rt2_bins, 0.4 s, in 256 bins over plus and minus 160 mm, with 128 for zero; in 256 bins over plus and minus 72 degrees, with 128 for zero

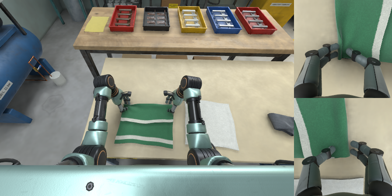R 494 -130 821, 5 28 -96, 100 -8 3, 37, tips 0 -28 145, 12 26 146, -12 26 146. L 495 122 818, 1 -31 -95, -100 6 -3, 18, tips 0 16 141, 12 -18 144, -12 -20 144. Base. Head 0 58. Camera 120 0 1509, 53 0 -85, 0 -100 0

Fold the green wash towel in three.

0 123 128 128 128 128 128 207 128 132 128 128 124 128 128 124 128 123 128 127 128 128 128 255 128 121 126 128 136 126 128 135 126 128 128 128 128 128
